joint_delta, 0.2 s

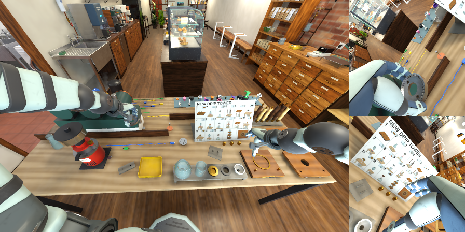R joints 149 54 36 128 53 11 -26, 468 -271 1108, 1 0 -100, 100 0 1, 81, tips 13 -10 103, 18 89 104, 3 90 105, -11 90 102. L joints 170 12 -9 126 2 -5 -15, 468 270 1164, 0 1 -100, -100 0 0, 52, tips 13 -7 105, 20 -71 105, 5 -71 105, -8 -36 47. Torso joints 828. Base. Head 10 45. Camera 134 8 1563, 70 13 -71, 17 -98 0

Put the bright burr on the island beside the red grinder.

R497488505501501500511500 L498507493497497499492485t501482498i499509499m500508498r500500500 B500523506
